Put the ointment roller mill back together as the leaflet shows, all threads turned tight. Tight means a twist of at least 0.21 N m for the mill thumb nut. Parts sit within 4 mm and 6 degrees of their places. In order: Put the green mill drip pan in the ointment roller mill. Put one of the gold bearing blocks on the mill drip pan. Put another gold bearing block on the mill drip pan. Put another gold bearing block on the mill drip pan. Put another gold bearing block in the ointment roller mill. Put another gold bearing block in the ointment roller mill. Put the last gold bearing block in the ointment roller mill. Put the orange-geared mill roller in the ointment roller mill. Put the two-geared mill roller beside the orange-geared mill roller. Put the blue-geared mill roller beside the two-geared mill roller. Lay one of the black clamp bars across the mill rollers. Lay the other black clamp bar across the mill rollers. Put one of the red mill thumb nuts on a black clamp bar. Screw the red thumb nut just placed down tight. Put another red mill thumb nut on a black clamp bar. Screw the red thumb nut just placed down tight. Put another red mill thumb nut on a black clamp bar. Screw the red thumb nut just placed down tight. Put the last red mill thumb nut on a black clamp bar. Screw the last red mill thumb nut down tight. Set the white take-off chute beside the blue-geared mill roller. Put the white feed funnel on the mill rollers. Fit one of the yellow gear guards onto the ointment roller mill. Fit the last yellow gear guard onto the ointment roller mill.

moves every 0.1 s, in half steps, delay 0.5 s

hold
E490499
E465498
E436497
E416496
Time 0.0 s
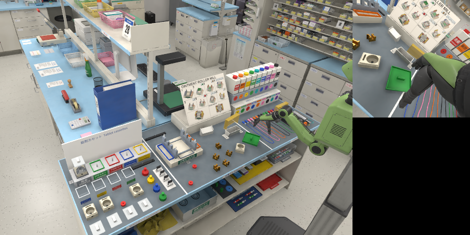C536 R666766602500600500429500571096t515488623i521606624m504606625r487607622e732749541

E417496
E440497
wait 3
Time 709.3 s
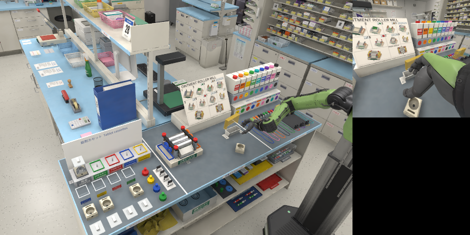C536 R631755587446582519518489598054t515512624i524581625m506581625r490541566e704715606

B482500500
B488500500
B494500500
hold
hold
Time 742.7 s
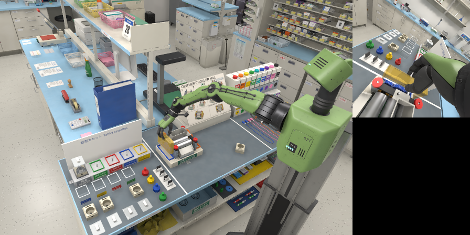C536 R498754558502600494416498446026t514525625i524566626m506567625r490543556e564664544

hold
hold
hold
R491494493
R481490481
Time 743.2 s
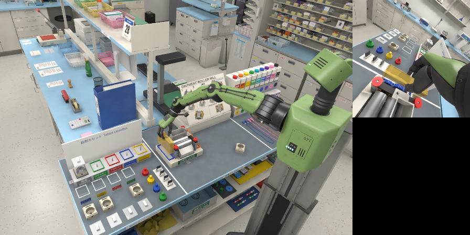C536 R498754559502600495416499446026t515526625i524566626m506567625r490543556e564664544

R470492467502500502500
R462498454503500505500
R452498438505498507500
R448492430507496507500
R453488434507496505500
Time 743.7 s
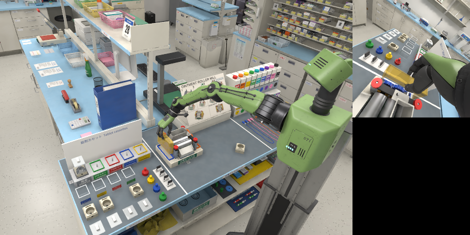C536 R497753557501600495416498446026t515526625i524566626m506567625r490543556e563663544

R463490446507498505500
R480494471
hold
R502498500
hold
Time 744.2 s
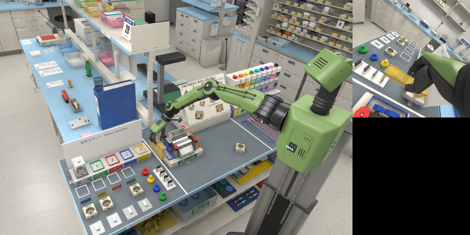C536 R484752542497600500417497444026t515526625i524566626m506567625r490543556e557658541

B500500499
B500500490
B500500475
R502500502 B500500465
B500500470
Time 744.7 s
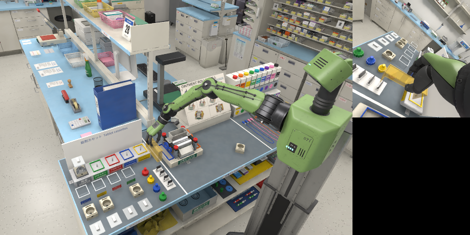C536 R482751538496600502417497444026t515526625i524566626m506567625r490543556e555657540

B500500485
R498498496
Rt502509498m501497500
hold
hold
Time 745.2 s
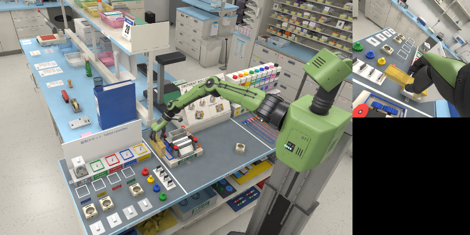C536 R488751550496600502413497450026t515526625i524566626m506567625r490543556e561657545

hold
hold
hold
hold
hold
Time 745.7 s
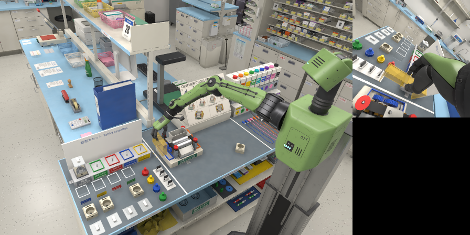C536 R489751552496600502413497451026t516526625i524567626m507567626r490543556e563657548

hold
hold
hold
hold
R508502504500498500500
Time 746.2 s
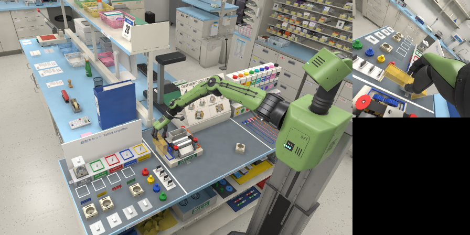C536 R490751552496600502413497451026t516526625i524567626m507567626r490543556e563657548

R517508511500494500500
R525510518498494500500
R529508520498496498500
R527506518498496496500
R519504511498498496500
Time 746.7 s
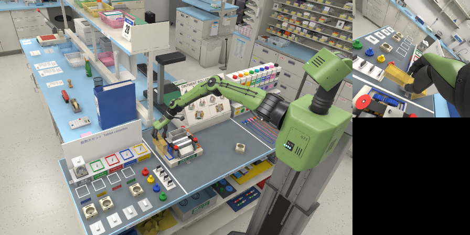C536 R490752552496600502413497451026t516526625i524567626m507567626r490543556e563657548

R510500507
R504500502
hold
hold
hold
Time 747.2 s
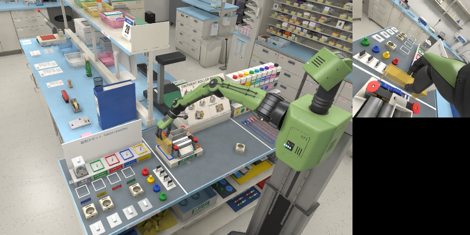C536 R496754557498600500415498447026t516526625i524567626m507567626r490543556e566659549

R508498504498498500500
R512498507
R510498505498498500500
R504498502
hold
Rm499496498
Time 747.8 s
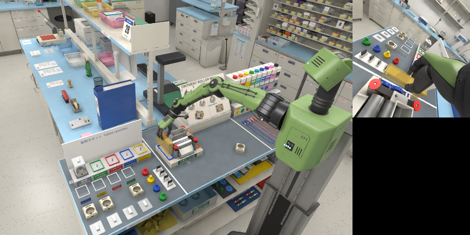C536 R497754557498600500415498447026t516526625i524567626m507567626r490543556e566659549

hold
hold
hold
R498500498
R498502498502500498500
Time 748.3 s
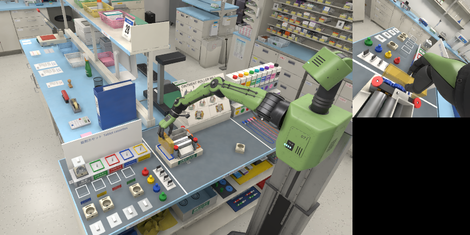C536 R499754558498600499416498446026t516526625i524567626m507567626r490543556e567660549

R498500498
R498498500502500500500
hold
R502500500
hold
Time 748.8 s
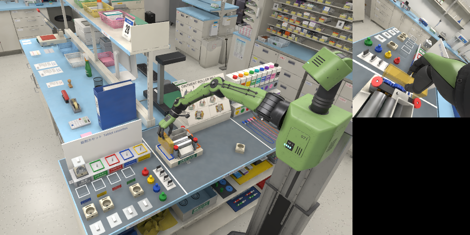C536 R499754558498600499416498446026t516526625i524567626m506567625r490543556e567660549

hold
hold
R502498496498498500500
R506498494
R504498496500498500500
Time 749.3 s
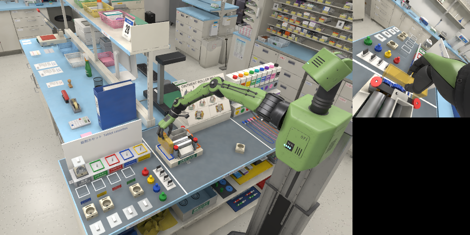C536 R498754558499600500416499446026t516526625i524567626m506567625r490543556e567660549

hold
R500500500
hold
hold
R500504500e498506500
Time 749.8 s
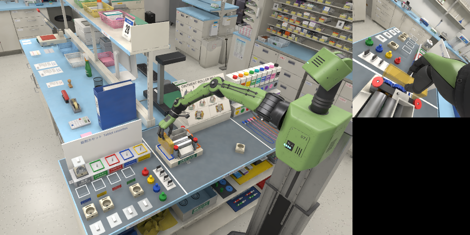C536 R499754558499600499416498445026t516526625i524567626m506567625r490543556e567660549

R500516500e498518500
R500530500e498532500
R500538500e498538500
R500532500e498534500
R500516500e498522500
Re498506500
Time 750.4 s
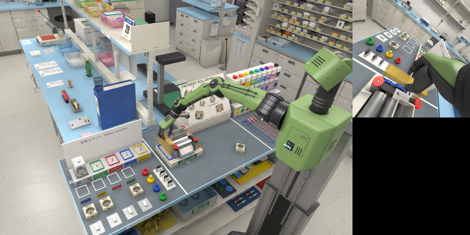C536 R499756558499600500416499445026t516526625i524567626m506567625r490543556e567661549

hold
hold
Rt500509497i499494498m501497499
hold
R500502500
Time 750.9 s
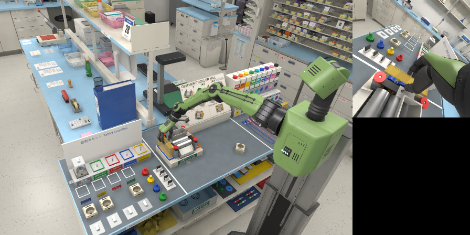C536 R499762558499600499416499445026t516526625i524567626m506567625r490543556e567667549

hold
R500504498e498506500
R500506498e498512500
R500508500e498510500
R500506500e498510500
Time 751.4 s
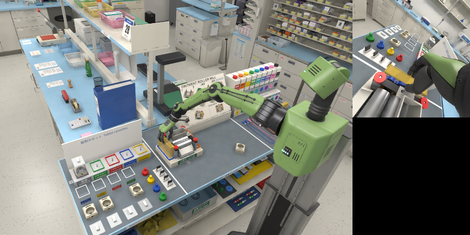C536 R499762558499600500416499445026t515525624i524566625m507567625r490543556e567667549

R500506500e498506500
Re498506500
R500502500
hold
hold
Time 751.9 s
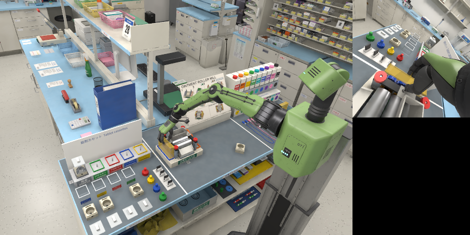C536 R499764558499600500416499445026t515525624i524566625m507567625r490543556e567669549

R500492500498498498500
R498484502496496496500t502509499i499495499m499496499
R496474502494496494500
R498470502492496494500
R500466500492494494500
R500468500492494494500
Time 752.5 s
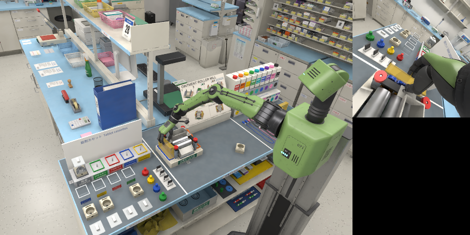C536 R499764558499600499417499445026t515526624i524566625m507567625r490543556e567670549

R500470500494496494500
R500478500496496496500
R500488500498498498500
hold
hold
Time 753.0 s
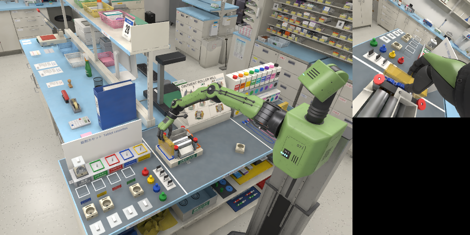C536 R498757558504600494419500441026t516526625i524567625m506567626r490543556e564668548

hold
hold
hold
Rt499509498
R502498498
hold
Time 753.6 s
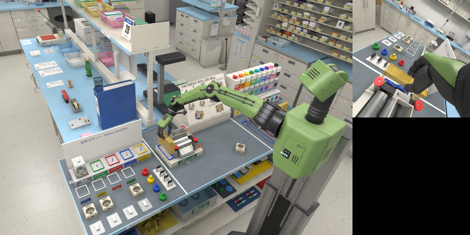C536 R498754558507599491420501440026t516526625i524567625m506566626r490543556e563666547

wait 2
R500494500
R502480500e500482500
R502466498e500466500
R502458498e500460500
R502462498e500466500
R502476498e500482500
Re500496500
R500500500
hold
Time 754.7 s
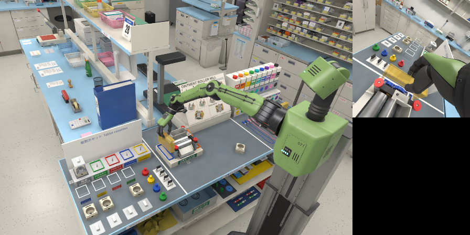C536 R498749558507599491420500440026t516526625i523567625m506566626r490543556e563660547

hold
R500496500
R500484500496498498500
R500470500494496496500
R498454502492494492500
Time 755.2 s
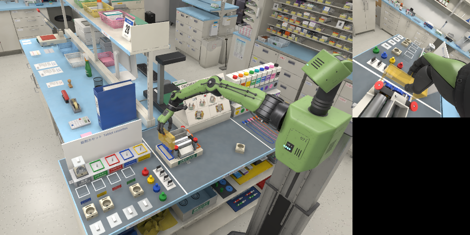C536 R498745558507599491420500440026t516526625i523567625m506566626r490543556e563657548

R496444500490492491500
R482456493494496498500
R467482486502502504500
R461524478511508511500
R466558474515510517500
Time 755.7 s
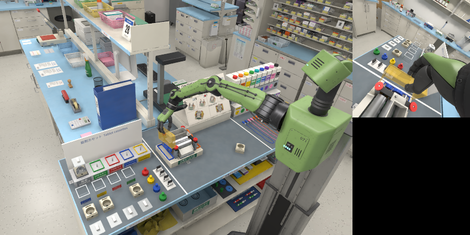C536 R498741558510599488421500438026t515526625i523566625m506567626r490543556e561656547

R479570477517512517500
R491564483517510515500
R501550490513508511500
R502536492510506509500
R502520496
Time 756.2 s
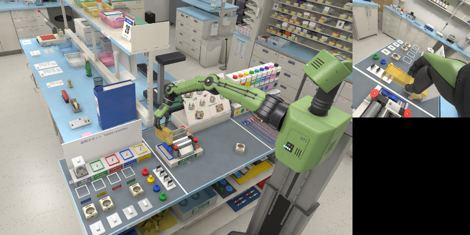C536 R492738555507599490421500439026t515526625i523566625m506567626r490543556e559654545

hold
hold
hold
hold
R510502507498502500500
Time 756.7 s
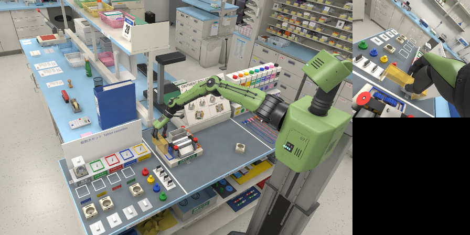C536 R490752552496600502416498445026t515526625i523566625m506567626r490543556e562658547

R517506515496504498500
R527508522496502496500
R533506524496500494500
R529506520496500496500t502509498
R523504513498500498500
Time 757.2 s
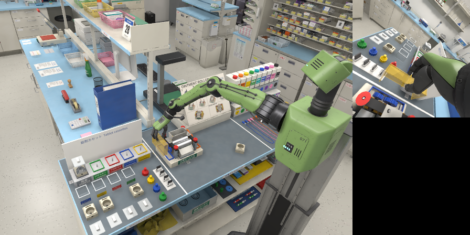C536 R490752552496600502416498446026t515526625i523566625m506567626r490543556e563658547

R514502507
hold
hold
hold
hold
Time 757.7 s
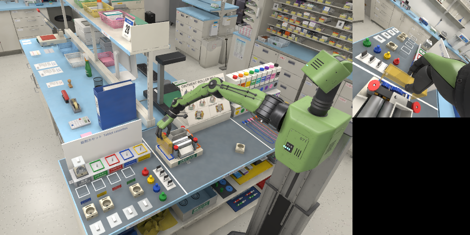C536 R497754557499600498416499447026t516526625i523566625m506567626r490543556e566660549

R500498500
hold
R500498500
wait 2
R502498502500498500500
R502500502500496500500
R502500502
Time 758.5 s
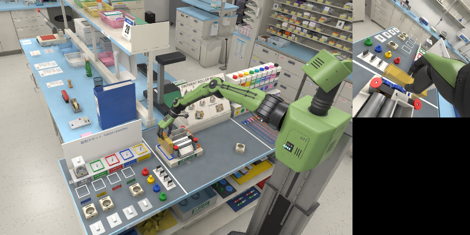C536 R498754558500600499416499446026t516526625i523567625m506567626r490543556e566660549

hold
hold
Rt500509498i499495499m500496498
hold
hold
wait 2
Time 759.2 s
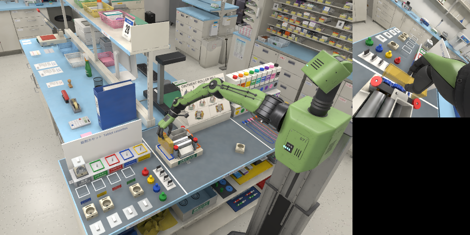C536 R498754558500600499417499445026t516526625i523567625m506567626r490543556e566661549

R502500498
hold
hold
hold
R502498498
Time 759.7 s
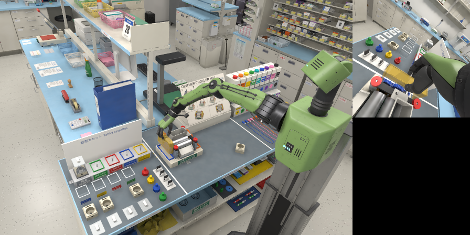C536 R498754558500600499417499445026t516526625i523567626m506567625r490543556e566661549

R504498496498500498500
R504498496
hold
hold
hold
hold
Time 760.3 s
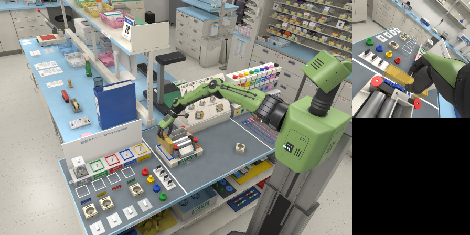C536 R498754558500600499417499445026t516526625i523567626m506567625r490543556e566660549

hold
hold
hold
hold
hold
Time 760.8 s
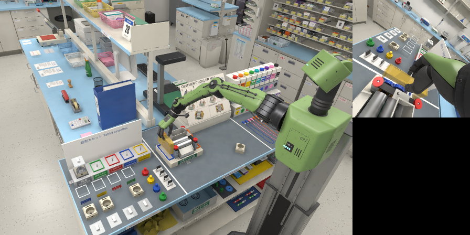C536 R499754558500600498416499445026t516526625i523567626m506567625r490543556e566660549

hold
hold
hold
hold
hold
hold
R498500498500498502500
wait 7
R502500500500500498500
hold
R500498500
hold
hold
hold
